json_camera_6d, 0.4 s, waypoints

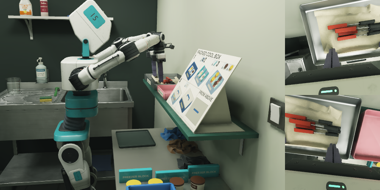R 115 -93 1661, 8 96 25, 14 24 -96, 2. L 84 -142 1861, 9 96 25, 14 24 -96, 1. Base. Camera 673, 1 -97 -24
{"right": {"position": [0.115, -0.093, 1.661], "rotation": [0.986, -0.117, 0.117, 0.142, 0.239, -0.961], "gripper": 0.002}, "left": {"position": [0.084, -0.142, 1.861], "rotation": [0.987, -0.117, 0.114, 0.140, 0.236, -0.962], "gripper": 0.001}, "base": [0.000, 0.000, 0.000]}

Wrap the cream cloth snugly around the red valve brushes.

{"right": {"position": [0.109, -0.083, 1.663], "rotation": [0.987, -0.113, 0.118, 0.142, 0.238, -0.961], "gripper": 0.000}, "left": {"position": [0.078, -0.131, 1.863], "rotation": [0.987, -0.113, 0.115, 0.139, 0.236, -0.962], "gripper": 0.002}, "base": [0.000, 0.000, 0.000]}
